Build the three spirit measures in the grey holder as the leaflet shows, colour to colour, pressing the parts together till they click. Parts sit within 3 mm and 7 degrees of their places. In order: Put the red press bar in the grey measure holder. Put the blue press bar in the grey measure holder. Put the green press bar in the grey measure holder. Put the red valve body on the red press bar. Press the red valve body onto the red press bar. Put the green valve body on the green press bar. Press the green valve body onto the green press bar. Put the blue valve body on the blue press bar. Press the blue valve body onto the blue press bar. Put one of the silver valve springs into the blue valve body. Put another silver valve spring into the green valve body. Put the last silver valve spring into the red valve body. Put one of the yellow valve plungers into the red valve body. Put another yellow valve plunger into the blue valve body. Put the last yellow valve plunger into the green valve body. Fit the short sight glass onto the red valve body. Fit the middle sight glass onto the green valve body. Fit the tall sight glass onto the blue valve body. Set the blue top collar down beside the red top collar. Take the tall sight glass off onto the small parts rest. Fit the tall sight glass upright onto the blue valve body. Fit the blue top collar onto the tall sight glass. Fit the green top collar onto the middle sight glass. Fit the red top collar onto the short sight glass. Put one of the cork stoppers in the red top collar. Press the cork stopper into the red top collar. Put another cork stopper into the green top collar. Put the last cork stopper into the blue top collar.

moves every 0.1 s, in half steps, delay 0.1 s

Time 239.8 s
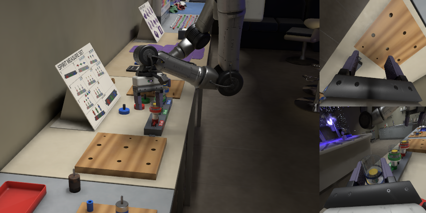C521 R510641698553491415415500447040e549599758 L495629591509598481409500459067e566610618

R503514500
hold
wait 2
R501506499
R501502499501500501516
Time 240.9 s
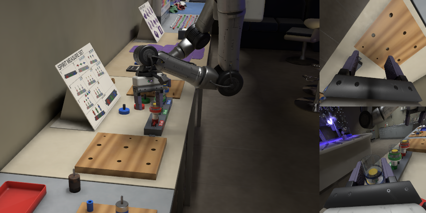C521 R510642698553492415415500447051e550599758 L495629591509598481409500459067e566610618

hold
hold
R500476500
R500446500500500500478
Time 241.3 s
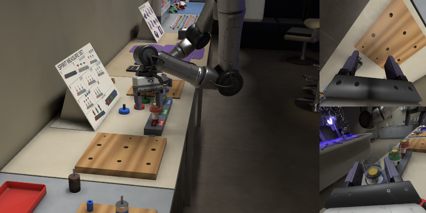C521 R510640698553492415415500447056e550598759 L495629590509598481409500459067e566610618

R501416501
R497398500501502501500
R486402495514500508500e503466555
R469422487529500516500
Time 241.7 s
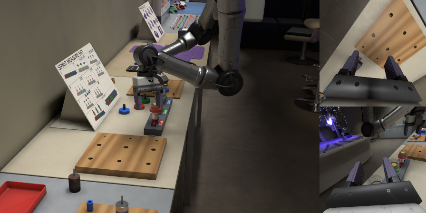C521 R509620697553498415415500447042e554593770 L495629591509598481409500459067e566610618

R450472480542500526500
R440524473552500533500
R437550471558500535500
R434556473558500535500
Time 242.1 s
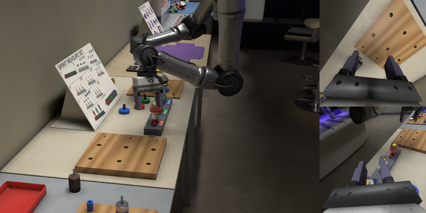C521 R497621692549540422415500447034e542588771 L495629591509598481409500459067e566610618

R433558478559502537500
R434556479559502537500
R434554479559500537500
R432554479559500537500
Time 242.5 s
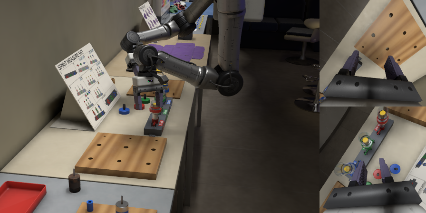C521 R483634687532580449415501447034e529585764 L495629591509598481409500459067e566610618

R430552481559500537500
R433552481558500535500
R443556485550500531500
R454560487542500526500
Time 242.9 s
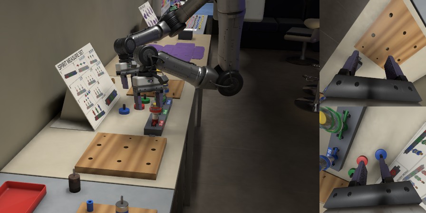C521 R469646683509599487415501448034e517583750 L495629591509598481409500459067e566610618

R471558492526500516500
R487550496513500510500
R499532501
hold
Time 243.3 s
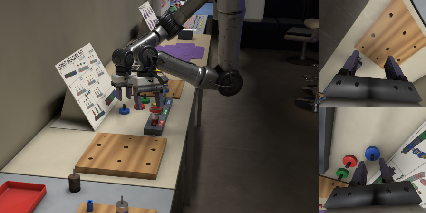C521 R465656682500600500415500448034e515585741 L495629591509598481409500459067e566610618

hold
hold
R501528501
R500556500e502510477
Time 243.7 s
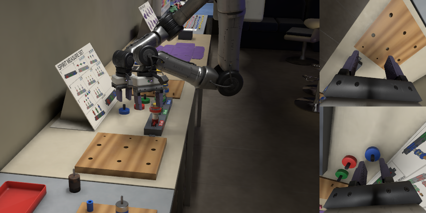C521 R464658682500600500415500448034e515586740 L495629591509598481409500459067e566610618

R501556499e502508474
R500538500
R501520501
hold
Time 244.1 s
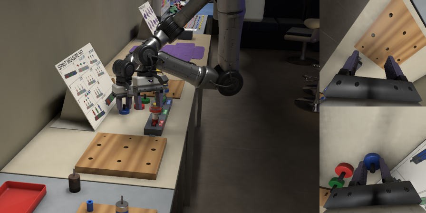C521 R465667682500600500415500448034e516588736 L495629591509598481409500459067e566610618

hold
R499500501500500500466
hold
hold
hold
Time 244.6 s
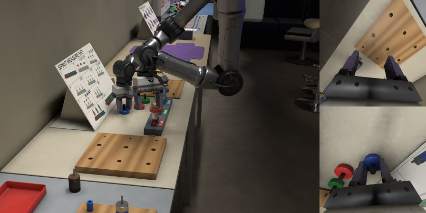C521 R465667682500600500415500448026e516588736 L495629591509598481409500459067e566610618

hold
hold
hold
hold
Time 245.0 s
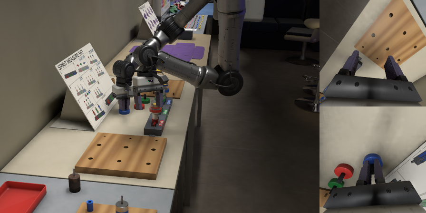C521 R465667682500600500415500448011e516588736 L495629591509598481409500459067e566610618

R500470500
R500438500
R499404501
R504386501e484468549
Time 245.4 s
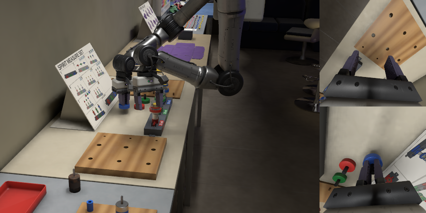C521 R465655682500600500415500448011e515585742 L495629591509598481409500459067e566610618

R524380509e489466558
R549390521e505472568
R582418536
R604444544
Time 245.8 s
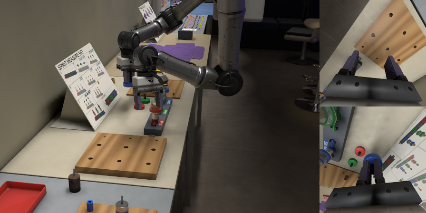C521 R475632686499600500415499448011e516579757 L494629591509598481409500459067e566610618

R616458549
R616466549e559492575
R609478545
R597492540
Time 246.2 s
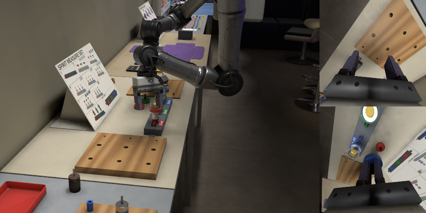C521 R499624697499600500415499448011e529578773 L495629591509598481409500459067e566610618

R570516528
R537536516
R513528504
R503510500
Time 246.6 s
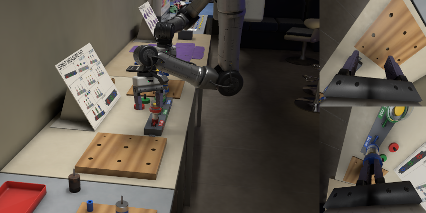C521 R509629701500600500415500448011e537579777 L495629591509598481409500459067e566610618

hold
hold
R499508501501500501500
R499516501
R500518500503500500500
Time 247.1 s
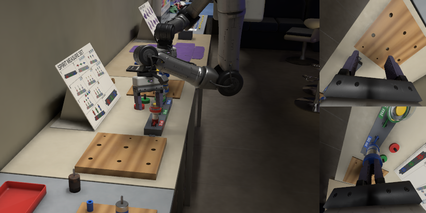C521 R509630701499600500415500448011e537580777 L495629591509598481409500459067e566610618

R500518500
R500518500
R500516500
R501520501
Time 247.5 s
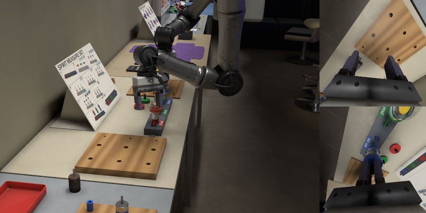C521 R508633701500600501415500448011e538581776 L495629591509598481409500459067e566610618

R503522500
R501522501
hold
hold
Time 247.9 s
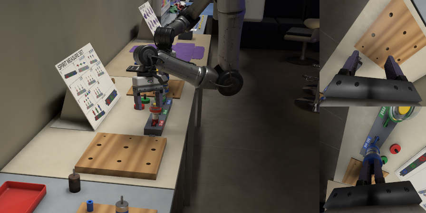C521 R508633701500600501415501448011e538581776 L494630591509598481409500459067e566610618

R501510501e499498501
R503502503501500501516e496494504
R501500501
hold
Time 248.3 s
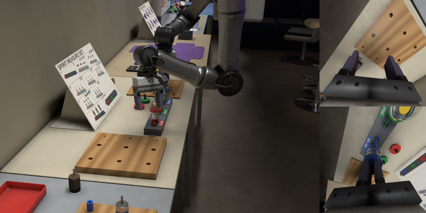C521 R509633701500600501415500448015e537580777 L495629591509598481409500459067e566610618

hold
hold
hold
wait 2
R500474500500500500507
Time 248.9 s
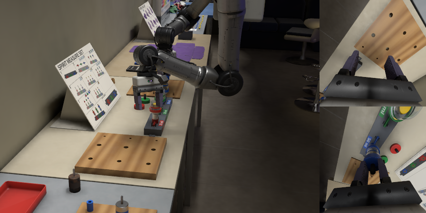C521 R509633701500600502415500448027e537580776 L495629591509598481409500459067e566610618

R497446503500502500500
R475430518500516500500
R451434534500532500500
R431472550499548499500
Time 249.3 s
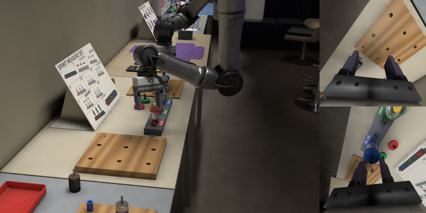C521 R505621703499600501411500455034e535576779 L495629591509598481409500459067e566610618

R420516559497556500500e506486517
R432546551499548499500e509496508
R449558537500534500500e508508497
R469566521499520501500e510518490
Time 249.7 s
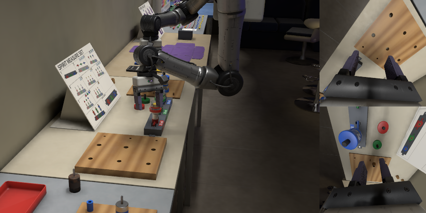C521 R490625714501600500401501489034e536575781 L495629591509598481409500459067e566610619

R485570510499512501500e510520487
R494570506
R499568501
R501570499
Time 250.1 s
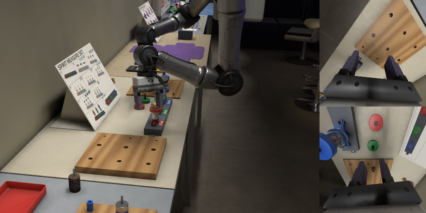C521 R486640717501600500400501497034e538580778 L495629591509598481409500459067e566610618

R499568499
R500560500
R500546500
R503526500
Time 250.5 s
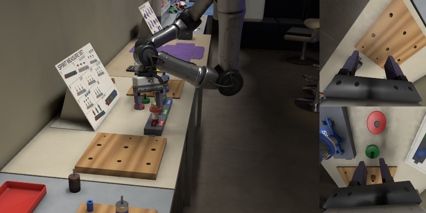C521 R486654717500600500400500497034e540584774 L495629591509598481409500459067e566610618

R500508500
hold
hold
R500528500e496506493
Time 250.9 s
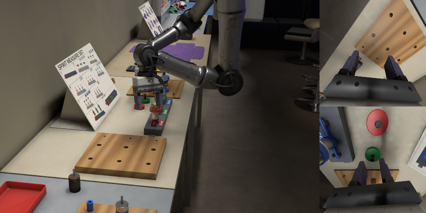C521 R487656717500600500400500497034e540584773 L495629591509598481409500459067e566610618

R500554500e497514483
R500554500e499516480
R500540500
R501520501
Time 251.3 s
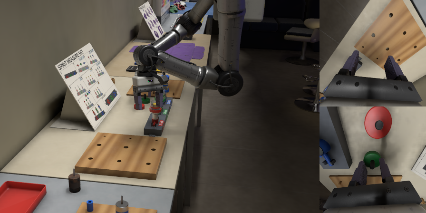C521 R486665717500600500400500497034e539587769 L495629591509598481409500459067e566610618

R503506500
hold
R500500500500500500466
hold
